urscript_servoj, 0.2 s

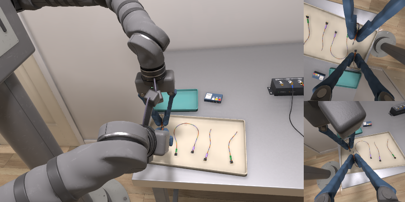R joints 46 47 -49 91 -101 76 -77, 575 -162 97, 12 73 -67, 98 -18 -1, 1. L joints 87 -1 -102 64 -116 93 -53, 568 -82 74, 0 -1 -100, -100 0 0, 3. Camera 663 -581 548, -18 77 -61, 98 10 -15
servoj([0.8101, 0.8271, -0.8614, 1.5808, -1.7654, 1.3348, -1.3379]) # right
rq_move(252) # right
servoj([1.5155, -0.0197, -1.7718, 1.1229, -2.0171, 1.6269, -0.9167]) # left
rq_move(249) # left

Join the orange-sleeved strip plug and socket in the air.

servoj([0.8333, 0.8124, -0.8758, 1.5550, -1.7521, 1.3964, -1.2252]) # right
rq_move(255) # right
servoj([1.5006, 0.0371, -1.7375, 1.1681, -2.0004, 1.5711, -0.9780]) # left
rq_move(255) # left
